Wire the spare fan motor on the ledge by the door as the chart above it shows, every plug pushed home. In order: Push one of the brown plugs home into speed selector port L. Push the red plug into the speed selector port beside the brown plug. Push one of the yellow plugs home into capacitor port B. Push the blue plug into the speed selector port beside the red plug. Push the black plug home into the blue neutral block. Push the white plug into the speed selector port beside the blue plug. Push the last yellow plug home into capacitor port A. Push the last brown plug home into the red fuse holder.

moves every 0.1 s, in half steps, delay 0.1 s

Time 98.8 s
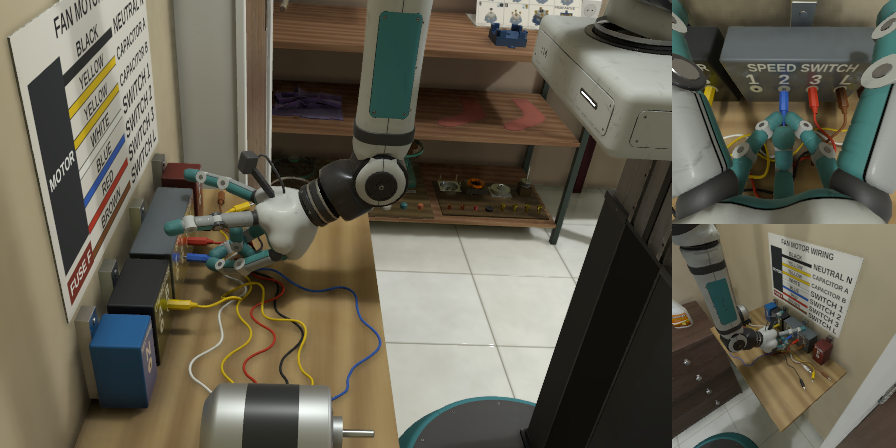C533 R468629426417556497543567560083t500381627i612464629m505507647r512483593l492497647e531492432

R482494503
R481494500m499496498l505500497
R479496500m500494497l507498496
R477496501m500492496l509497495
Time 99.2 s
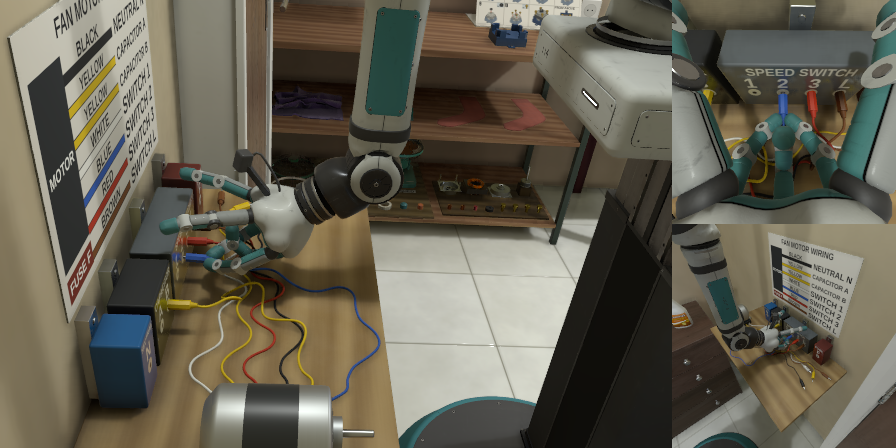C533 R467628426417556497544567560083t500381627i612464629m504508647r512483593l489499648e531492433

R483498501m499491495l512497494
R483496501m498490494l514498493
Rm497489494l513497494
hold
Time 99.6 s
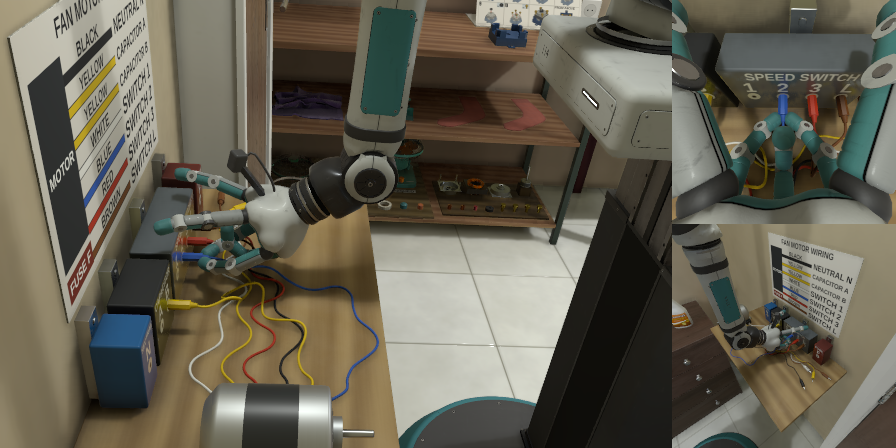C533 R466629426418557497544566561083t500381627i612464629m505506646r512483593l491496647e531492433

hold
Rm503505501l494498501
Rl494499501
hold
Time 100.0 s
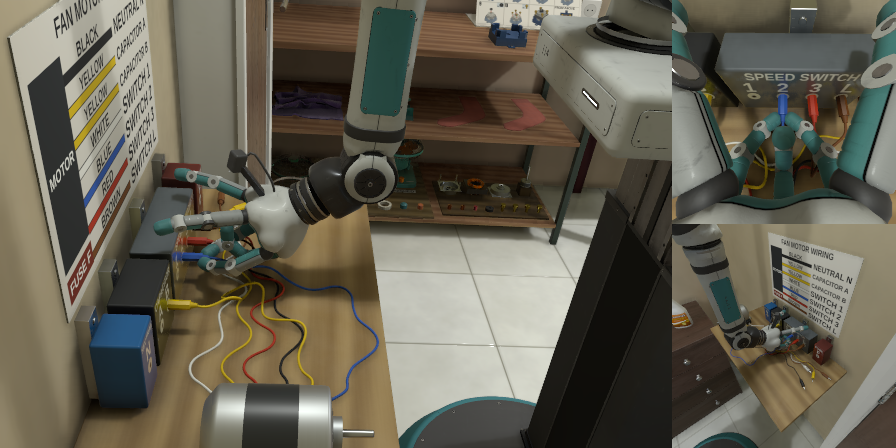C533 R465629426417556497544567561083t500381627i612464629m505507645r512483593l489497646e531493433

R489496501m506503500l495496500
Rm506503500l495495500
Rm507502500l497497499
Rm508502500l499500500
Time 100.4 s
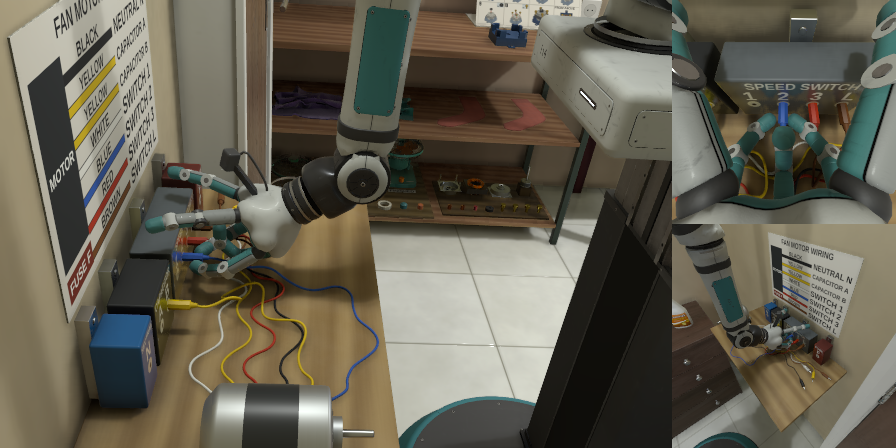C533 R463628426417556498543567560085t500381627i612464629m507510645r512483593l483493647e530492433

Rl501502499
Rm506503500
Rm505507502l501501500
Rm503511504
Rm501515506l501500500
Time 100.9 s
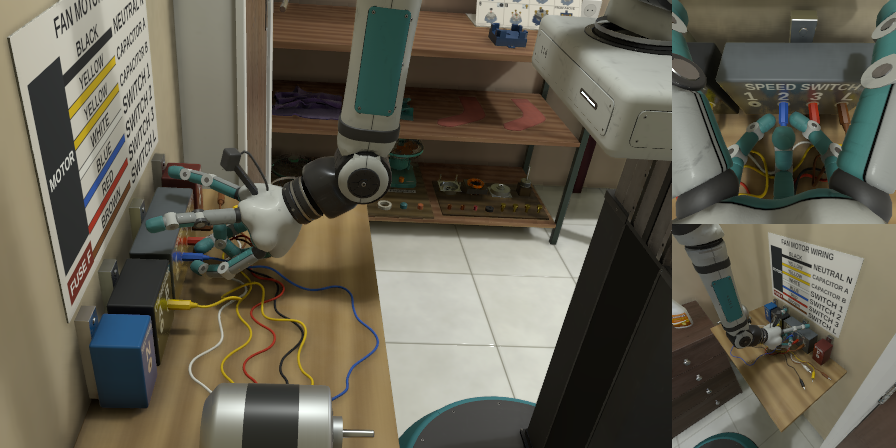C533 R463628426417556498543567560087t500381627i612464629m512508642r512483593l482493646e531492433

Rm500516505
R509494505m500516505
R516486509499504497500m500516505
R520478517498514499500
